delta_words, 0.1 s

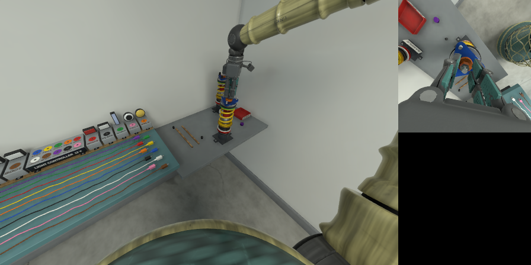R 159 304 640, 1 100 1, -41 2 -91, 28. Base. Camera 1342, 0 67 74, 100 0 0

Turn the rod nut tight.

R left 1 ccw 9 B500500500
